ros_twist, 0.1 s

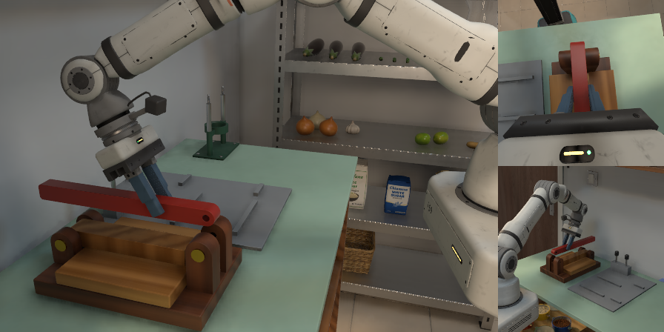R 640 91 155, -46 9 -88, 20 98 0, 27. Base. Camera 434 748 489, 9 -93 -37, -100 -10 1

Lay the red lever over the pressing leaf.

twist: {linear: {x: 0.010, y: 0.002, z: -0.020}, angular: {x: 0.00, y: 0.00, z: 0.00}}
gripper: {position: 0.015}
cmd_vel: {linear: {x: 0.000, y: 0.000}, angular: {z: 0.00}}
